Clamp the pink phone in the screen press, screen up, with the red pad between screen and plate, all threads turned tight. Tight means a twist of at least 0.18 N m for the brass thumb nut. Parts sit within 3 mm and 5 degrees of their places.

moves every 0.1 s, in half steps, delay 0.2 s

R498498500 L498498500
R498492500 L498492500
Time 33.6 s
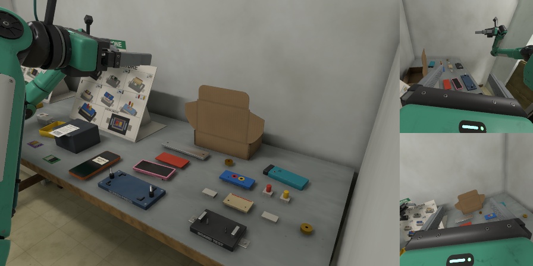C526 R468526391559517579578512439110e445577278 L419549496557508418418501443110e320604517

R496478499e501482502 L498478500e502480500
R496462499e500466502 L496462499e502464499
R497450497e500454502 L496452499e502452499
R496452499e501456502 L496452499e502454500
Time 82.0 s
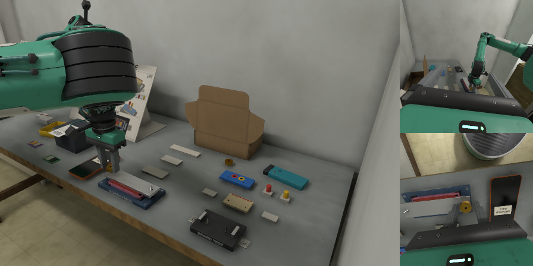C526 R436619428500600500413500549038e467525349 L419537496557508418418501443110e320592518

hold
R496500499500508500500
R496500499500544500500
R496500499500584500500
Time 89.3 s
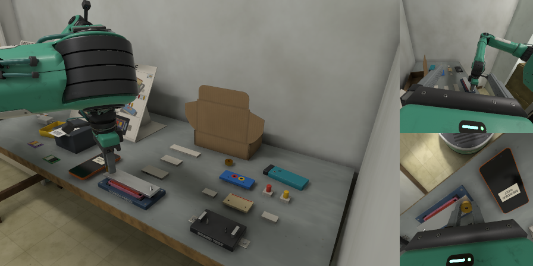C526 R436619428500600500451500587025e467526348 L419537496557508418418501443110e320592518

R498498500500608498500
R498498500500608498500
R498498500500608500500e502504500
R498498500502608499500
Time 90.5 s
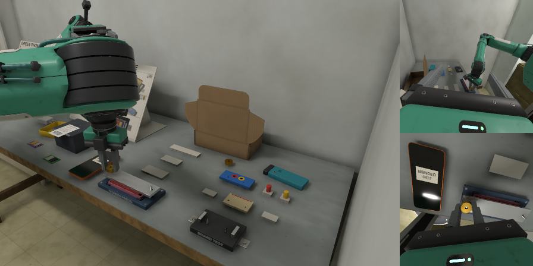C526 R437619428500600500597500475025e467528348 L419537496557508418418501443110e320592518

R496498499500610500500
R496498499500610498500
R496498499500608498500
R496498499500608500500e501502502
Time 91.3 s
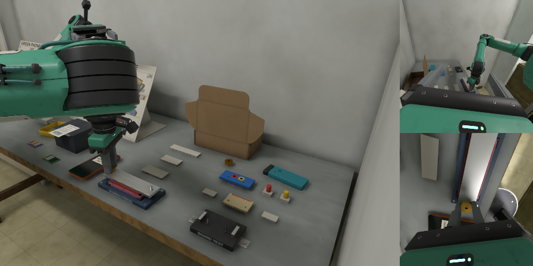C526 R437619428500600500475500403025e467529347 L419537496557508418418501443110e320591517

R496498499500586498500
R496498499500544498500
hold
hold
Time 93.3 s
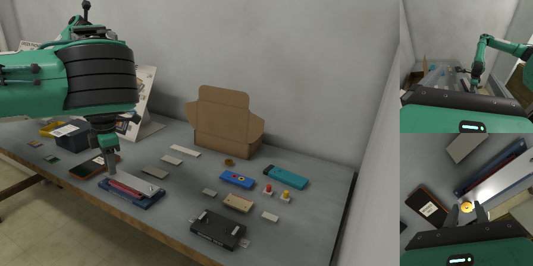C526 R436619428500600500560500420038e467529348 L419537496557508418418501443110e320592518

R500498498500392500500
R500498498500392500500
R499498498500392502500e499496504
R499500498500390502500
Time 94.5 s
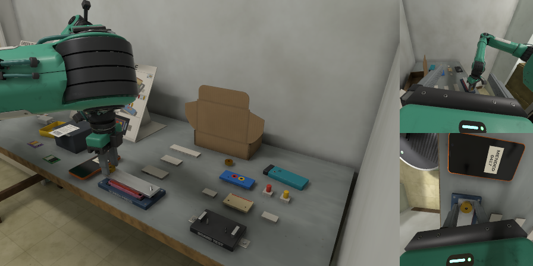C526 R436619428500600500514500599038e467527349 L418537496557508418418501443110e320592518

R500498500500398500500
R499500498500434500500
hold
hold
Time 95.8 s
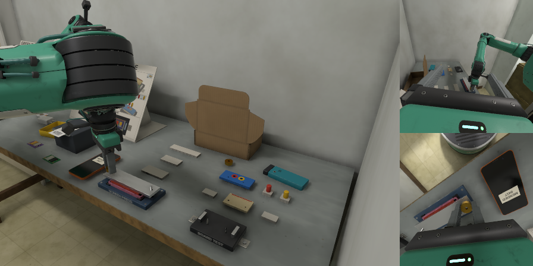C526 R436619428500600500445500584025e467526349 L419537496557508418418501443110e320592518

R498498500502608499500
R498498500500608498500e499502504
R498498500500608498500
R498498500500610498500
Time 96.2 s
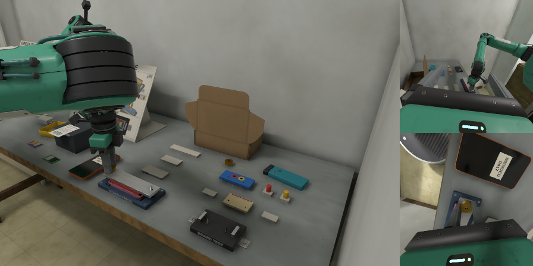C526 R436619428500600500515500599025e467527348 L419537496557508418418501443110e320592518

R499498498500610498500
R499498498502608499500e500502502
R499498498502608499500
R497498497500608498500
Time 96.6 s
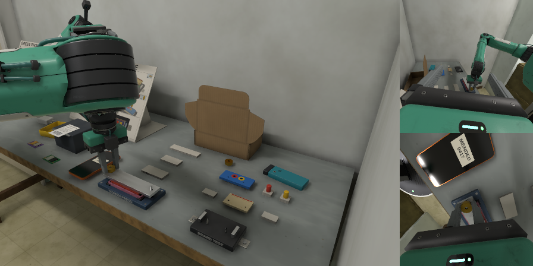C526 R436619428500600500581500559025e467527348 L419537496557508418418501443110e320592518

R497498497500610498500e502504500
R497498497500610498500
R497498497500608498500e499500504
R497498497500608498500
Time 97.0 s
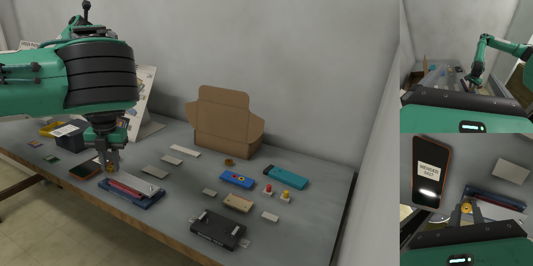C526 R437620428500600500599500484025e467528348 L419537497557508418418501443110e320592518

R497498497500608500500
R496498499500608500500
R496498499500608500500e498502508
R496498499500608500500
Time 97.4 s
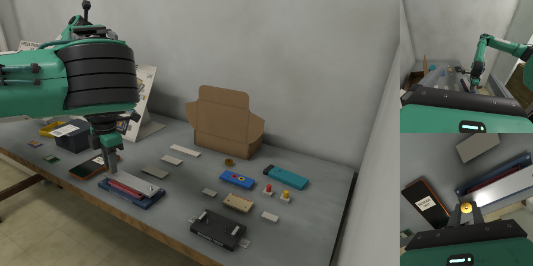C526 R437620428500600500559500419025e467529347 L419537497557508418418501443110e320592518

R496498499500608500500
R496498499500610500500
R496498499500610500500e501506502
R496498499500608500500
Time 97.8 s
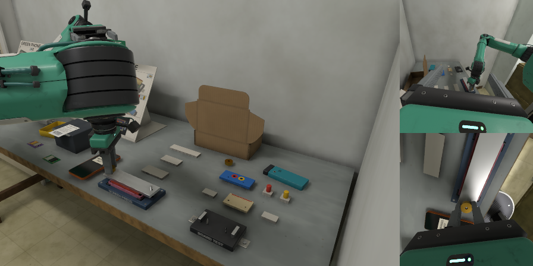C526 R437620428500600500485500401025e467529347 L419537496557508418418501443110e320592518

R496498499500584500500
R496498501500544500500
hold
hold
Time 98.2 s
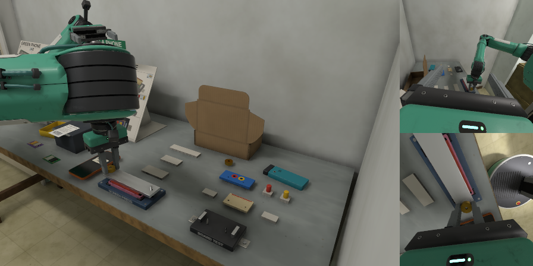C526 R437620428500600500423500437025e467530347 L419537496557508418418501443110e320591517

hold
R496498501500498500513
hold
hold
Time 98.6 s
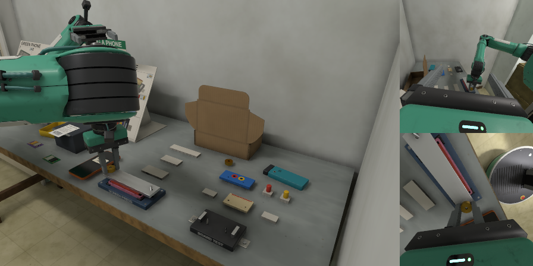C526 R437620428500600500419500441025e467531347 L419537496557508418418501443110e320591517

hold
R501498496500476500500
R499498496500434500500
R499498498500404500500
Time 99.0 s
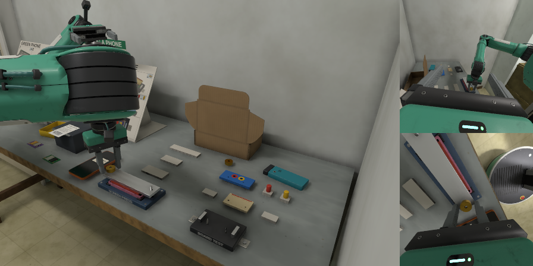C526 R436620428500600500419500441038e467531347 L418537497557508418418501443110e320591517

R498498500500394500500e498494510
R500498500500392500500
R500498498500390500500
R499498498500390500500e499496506
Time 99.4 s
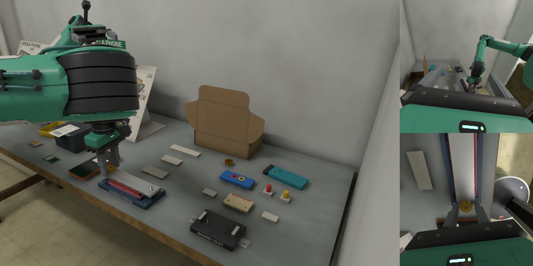C526 R436620428500600500466500406038e467530347 L419537496557508418418501443110e320591517

R499500498500392500500
R498498500500392500500
R499498498500392500500e499496504
R499498498500392500500
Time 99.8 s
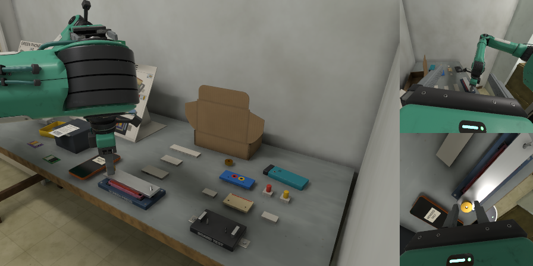C526 R436620428500600500543500410038e467529348 L419537496557508418418501443110e320592517

R499498498500392500500
R500498500502392500500e499498504
R500498500500390502500
R499498498500390500500
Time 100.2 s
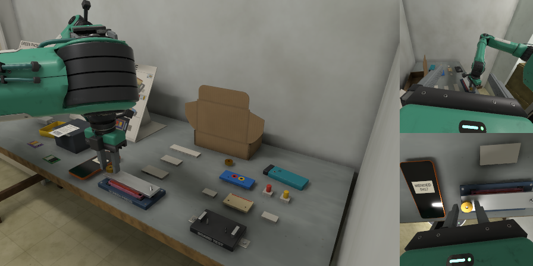C526 R436619428500600500594500466038e467528348 L419537496557508418418501443110e320592517

R499500498500392500500
R500498498500392500500e499496504
R500498498500392502500
R498498500500392500500
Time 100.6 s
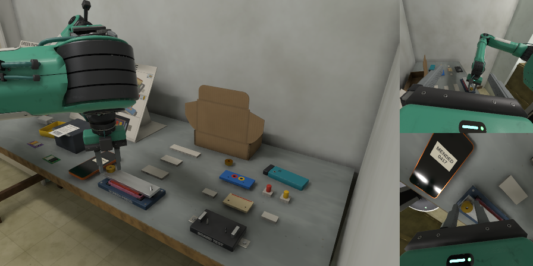C526 R436620428500600500590500543038e467528348 L419537497557508418418501443110e320591517

R499500498500392500500e499498504
R499498498500414500500
R499498498500456500500
hold
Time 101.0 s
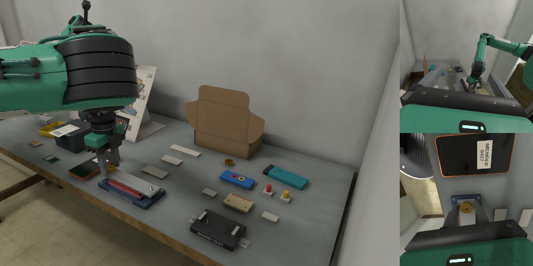C526 R436620428500600500534500594038e467526349 L419537496557508418418501443110e320591517

hold
R500498498500500500462
hold
hold
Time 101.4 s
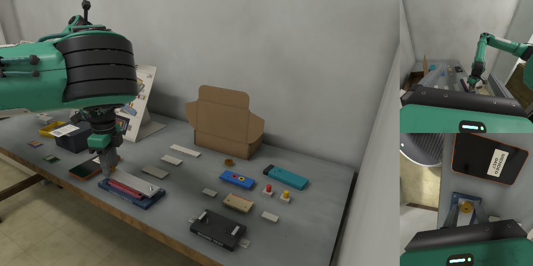C526 R436620428500600500515500599038e467526349 L419537496557508418418501443110e320591517

hold
R498498500500508500500
R498498500500544500500
R498498500500584500500
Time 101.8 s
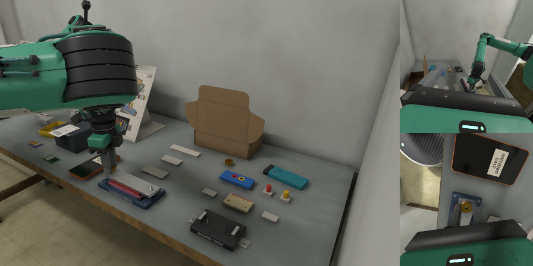C526 R436619428500600500515500599025e467526349 L419537496557508418418501443110e320591517

R498498500500604500500e500504502
R499498498500606500500
R499498498500608500500
R499498498500608498500e502504500
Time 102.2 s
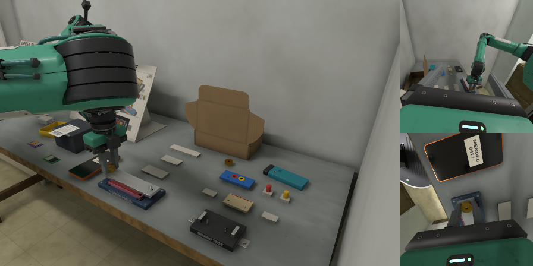C526 R436620428500600500567500574025e467527348 L419537496557508418418501443110e320592517

R499498498500608498500
R497498497500608498500e499500504
R497498497500608498500
R497498497500608498500
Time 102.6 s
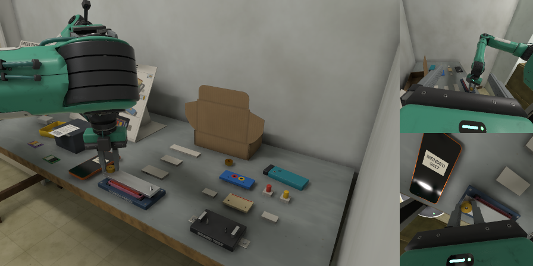C526 R437620428500600500600500505025e467528348 L419537496557508418418501443110e319591517

R497498497500608498500
R497500497500608498500e501504504
R497498497500608500500
R496498499500608500500
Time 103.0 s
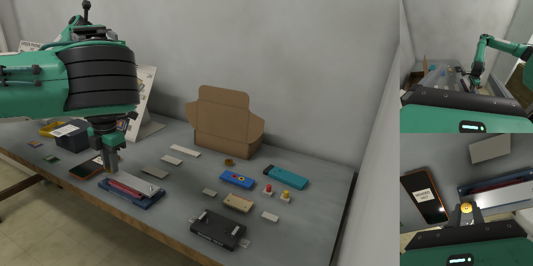C526 R437620428500600500575500433025e467529347 L419537496557508418418501443110e320592518

R496498499500606500500e500504502
R496500499500608500500
R494500499500608500500
R496500499500608500500e499506506
